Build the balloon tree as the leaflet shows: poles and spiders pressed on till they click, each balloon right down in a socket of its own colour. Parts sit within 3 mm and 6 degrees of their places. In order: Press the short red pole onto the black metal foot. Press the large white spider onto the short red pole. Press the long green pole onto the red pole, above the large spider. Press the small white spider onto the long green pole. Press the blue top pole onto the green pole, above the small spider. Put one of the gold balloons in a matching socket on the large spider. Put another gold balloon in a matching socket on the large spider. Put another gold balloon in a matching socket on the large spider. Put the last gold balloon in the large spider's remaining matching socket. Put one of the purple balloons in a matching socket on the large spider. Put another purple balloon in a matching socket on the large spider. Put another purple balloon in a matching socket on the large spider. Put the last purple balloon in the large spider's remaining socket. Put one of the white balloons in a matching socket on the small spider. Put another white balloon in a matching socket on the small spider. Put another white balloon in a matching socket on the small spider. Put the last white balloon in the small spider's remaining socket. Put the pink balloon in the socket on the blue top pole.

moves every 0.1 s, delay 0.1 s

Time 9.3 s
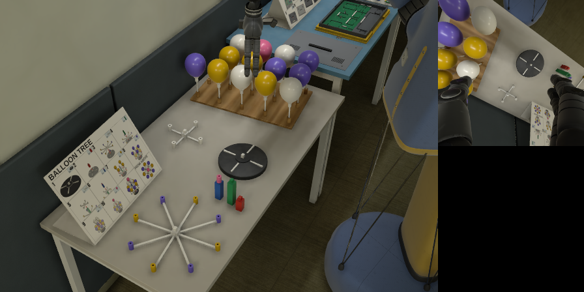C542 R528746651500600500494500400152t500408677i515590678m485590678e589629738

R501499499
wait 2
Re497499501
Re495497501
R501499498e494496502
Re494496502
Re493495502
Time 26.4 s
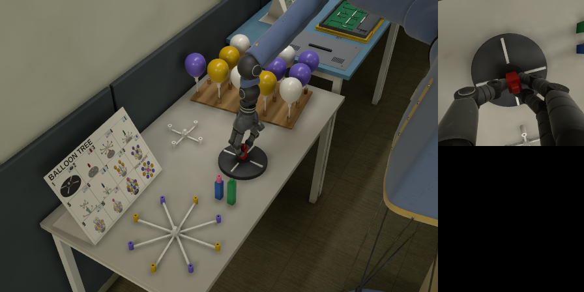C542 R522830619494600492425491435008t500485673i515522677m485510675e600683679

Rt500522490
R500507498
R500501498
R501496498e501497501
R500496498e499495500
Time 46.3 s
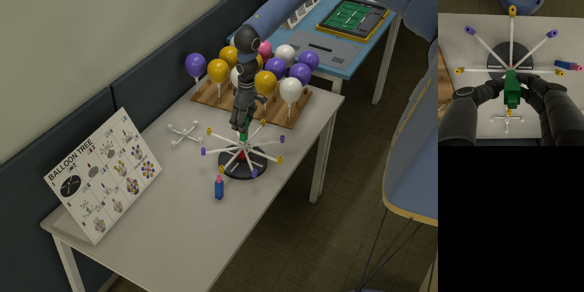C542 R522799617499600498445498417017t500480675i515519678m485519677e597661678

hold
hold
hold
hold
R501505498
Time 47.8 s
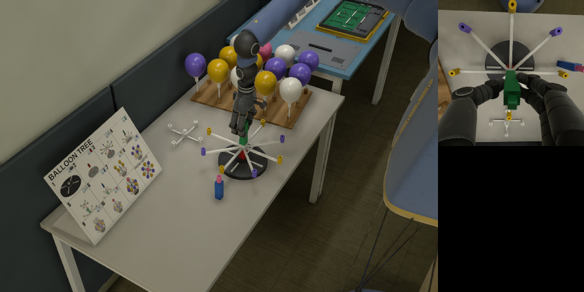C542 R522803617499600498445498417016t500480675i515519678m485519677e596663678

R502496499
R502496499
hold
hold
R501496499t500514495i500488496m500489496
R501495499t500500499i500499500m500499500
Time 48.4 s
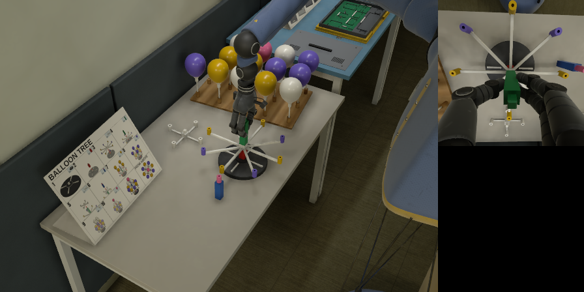C542 R522803617499600498445498417018t500479675i515519678m485520678e597663678

Rt500499500i500501500m500501500
R501493499t500498500i500502500m500502500
R501482499t500497500i500503499m500503499
R501471498t500491500i500510499m500508499e504484501
R500464498500501500500t500491500i500513499m500511499e505480501
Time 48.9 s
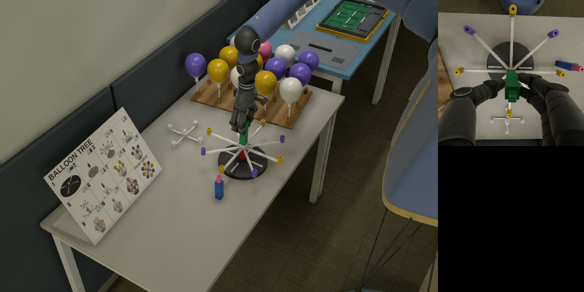C542 R522796617499600498445498417028t500474675i515524678m485525677e598659678

R499464499t500493501i500509500m500509500e507481502
R493474504t500496501i500503500m500504501
R485489510
R475506516
R467519521
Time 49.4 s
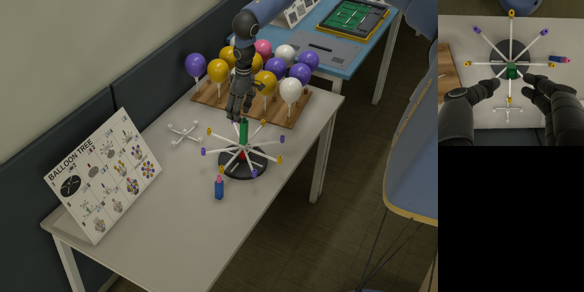C542 R514788622499600498444498417043t500467676i515533678m485533678e598654678

R464525523501499500500e477516488
R464527524e477514487
R464527523
R464527524501500501500
R464528524
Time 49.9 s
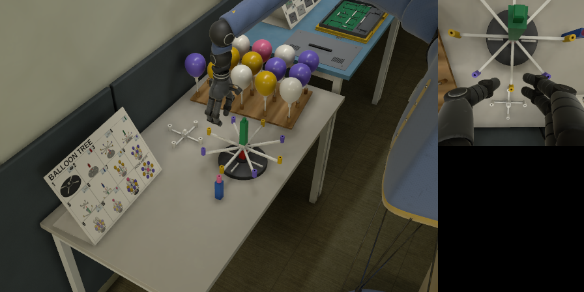C542 R494803636500600498445499417043t500467676i515533678m485533678e586663671

R464529524e473522481
R464529524
R464528524502499501500
R464529524
R464528523
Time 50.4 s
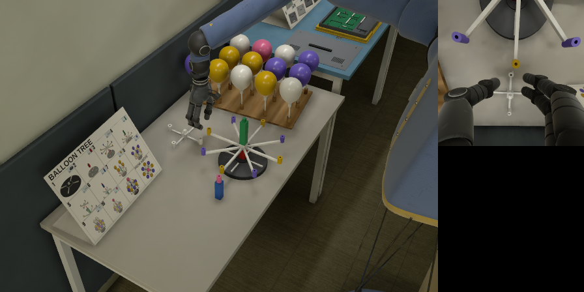C542 R475819649501600499445500416043t500467676i515533678m485533678e571675659

R467526522
R471522520e470528466
R478516515e475524470
R485510509
R494505504
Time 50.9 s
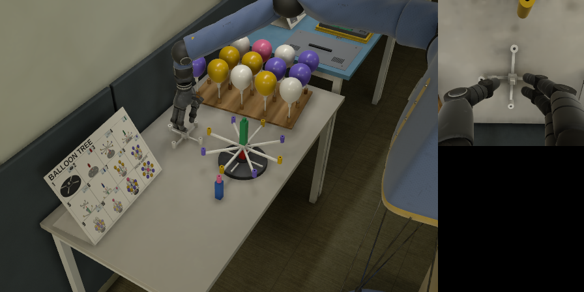C542 R463829657501600499445500416043t500466676i515533678m485533678e559687645

hold
hold
hold
hold
hold
R499508498500499500500t500502500i500499500m500498500
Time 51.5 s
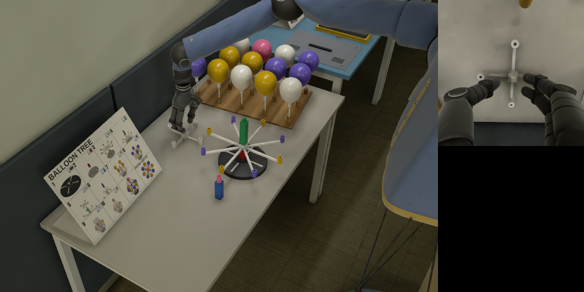C542 R462829658500600500445500416043t500466676i515533678m485533678e559687645

R499517497t500509498i500493499m500493499
R499521496t500502500i500499500m500498500e493531483
R500517499501499500500t500510497i500492498m500492498e495529485
R502514499t500497501i500501501m500501500
R501508499i500501501
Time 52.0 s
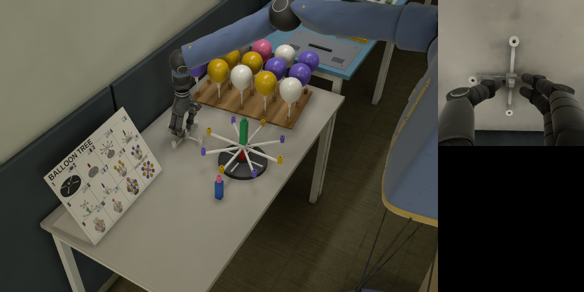C542 R462839657501600500447500415030t500474675i515527677m485526677e557697640

R501503498
hold
Rt500495502
hold
Rt500500502i500496500m500497501
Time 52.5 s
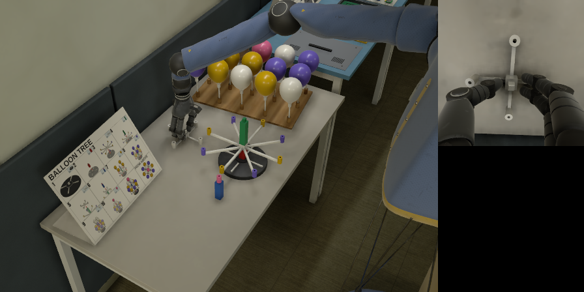C542 R461840657500600500447501415035t500472675i515529678m485529678e556698639

Rt500502501i500495500m500496500
Rt500503501i500495500m500495500
Rt500504501i500495500m500495500
Ri500495500m500495500
Rt500504500i500499500m500495500
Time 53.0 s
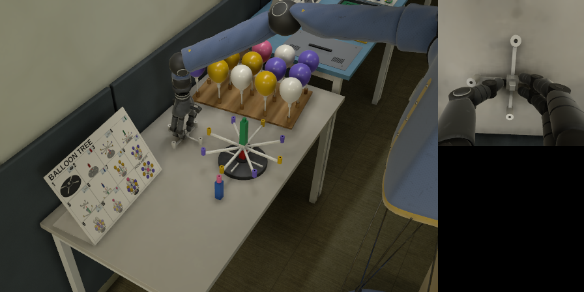C542 R462839657501600501447501415027t500475677i515524678m485524678e556698639

Rt500506500m500500499
Rm500501500
hold
Rt500507500
Rt500506500
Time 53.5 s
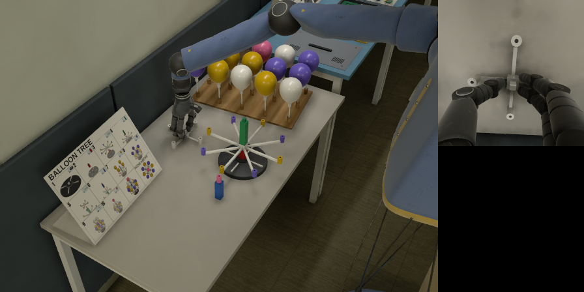C542 R462839657501600501447501415023t500479677i515525679m485525679e556698638

Rt500506500
Rt500506499i500499499
Rt500506498i500494498m500494498
Rt500515493i500484495m500485495
Rt500524488i500476492m500477492
R502500498t500526487i500475491m500476491
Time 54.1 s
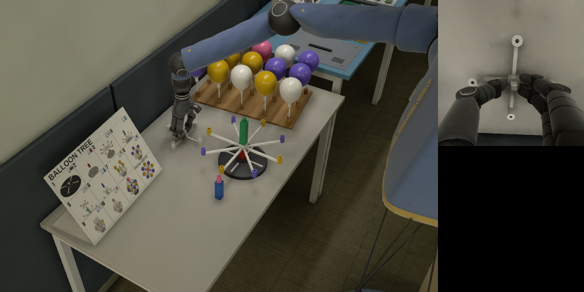C542 R461840657501600501447501415017t500484676i515524678m485524678e556698639

R502487499
R502470499
R502452498
R506444495
R512442491e511461520
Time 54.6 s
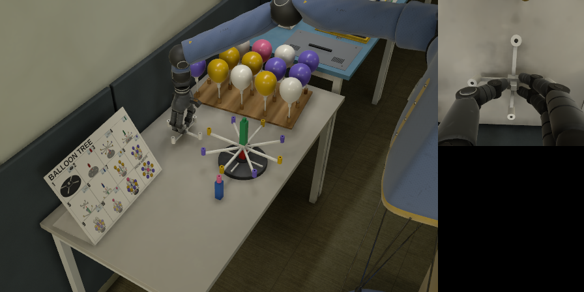C542 R462823656500600500447500415017t500484676i515524678m485523678e561685648

R518446488e516463521
R525451483e521467523
R532456479
R537461475
R540466473e527478522
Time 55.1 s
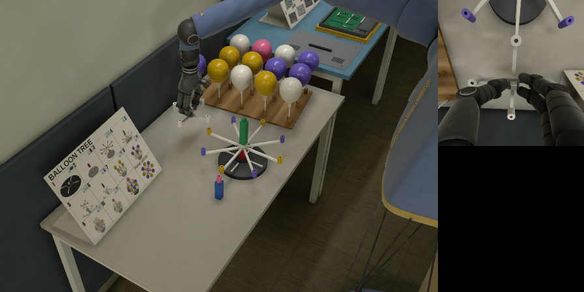C542 R474801649499600501447500415017t500484676i515524678m485523678e576666663

R541468472e525480519
R541468472e527482519
R541467472e526483517
R542469472e523486514
R541467472e523484513
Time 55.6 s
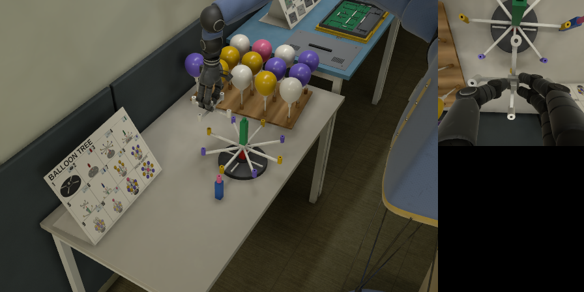C542 R495784635499600501447500415017t500484676i515524678m485523678e591655674

R541470471e521486511
R542473471e520489510
R542479471e520491510
R536496476e513501507
R527514481e507511506
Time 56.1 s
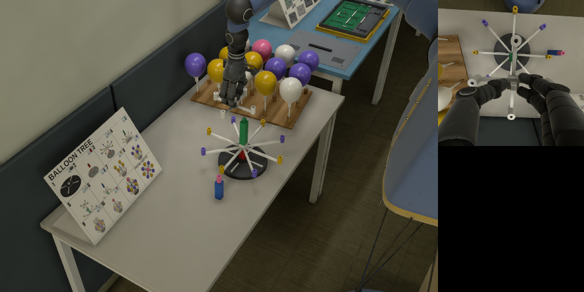C542 R518772620499600501447500415017t500484676i515524678m485523678e602649679

R515522489e499516502
R506520495e498513501
R501511498e498509500
R501503498e502504502
Re501502501
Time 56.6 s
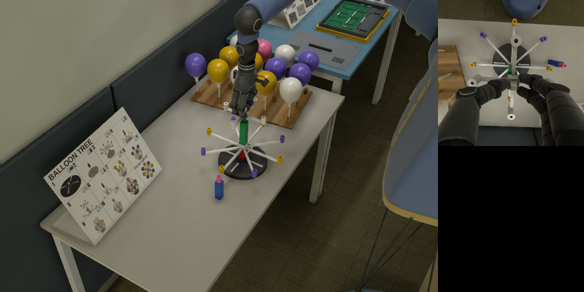C542 R522780618500600500447500415017t500484676i515524678m485523678e601654679

hold
hold
R500501500
R500502500501501500500
R501504500
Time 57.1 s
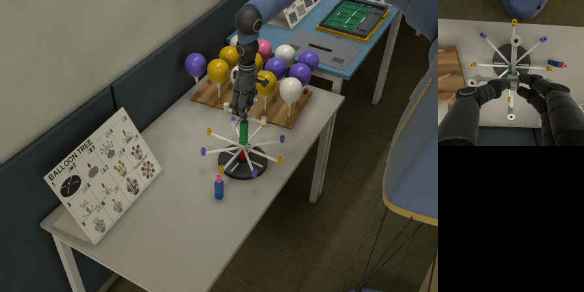C542 R522781618500600500446501416017t500484676i515524678m485523678e601654679

R501505499
R501505499
R500505498
R500503498
hold
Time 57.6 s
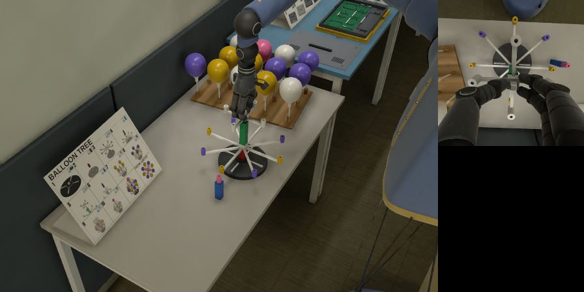C542 R522784618501600501446501416017t500484676i515524678m485523678e600656679

R501498499
hold
hold
hold
R500505499
R500511499
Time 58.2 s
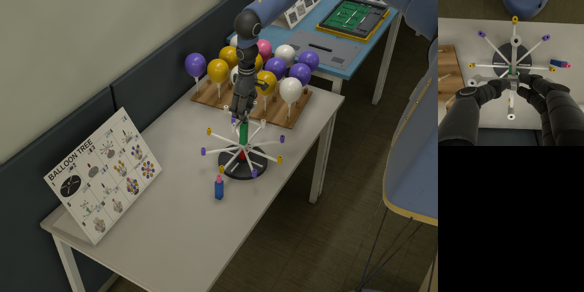C542 R522784618500600501446501416017t500484676i515524678m485523678e600657679

R501513499e499507500
R501512498
R501512498
hold
R501512499
